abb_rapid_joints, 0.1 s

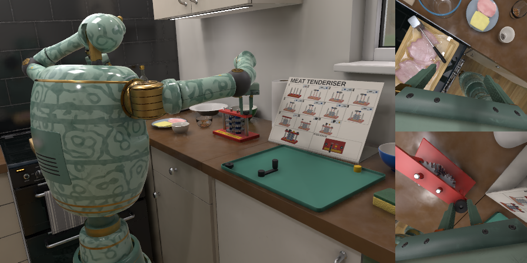R joints 100 29 -81 60 -137 123 134, 615 -244 128, 0 0 -100, 56 -83 0, 28. L joints 166 77 -116 131 159 -127 99, 336 330 284, 29 0 -96, 0 -100 0, 110. Torso joints 318. Base. Camera -595 -968 446, 74 61 -27, 62 -78 -6
T_ROB_R: MoveAbsJ [99.5,28.7,-80.8,60.1,-136.7,123.5,134.2], vmax, fine, tool0;
T_ROB_R: g_MoveTo 27.7;
T_ROB_L: MoveAbsJ [166.1,77.1,-115.6,130.7,159.3,-126.8,98.6], vmax, fine, tool0;
T_ROB_L: g_MoveTo 110.0;
Set_torso [318.5];
Set_base [0.0,0.0,0.0];

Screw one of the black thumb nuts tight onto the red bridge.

T_ROB_R: MoveAbsJ [99.3,28.6,-80.5,59.9,-136.6,123.6,135.2], vmax, fine, tool0;
T_ROB_R: g_MoveTo 17.8;
T_ROB_L: MoveAbsJ [166.1,77.1,-115.7,130.7,159.3,-126.8,98.6], vmax, fine, tool0;
Set_base [0.1,0.0,0.0];
